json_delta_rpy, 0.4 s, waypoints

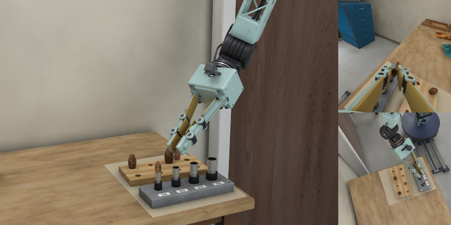R 795 -446 913, 72 32 -61, 41 -91 0, 17. Camera 1323 561 1311, -43 -86 -27, -90 44 1

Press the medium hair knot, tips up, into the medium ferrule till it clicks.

{"arm": {"position": {"x": 9.2, "y": 12.8, "z": 4.9}, "rotation": {"roll": 0.3, "pitch": -0.5, "yaw": 1.6}, "grip": 0.00}}
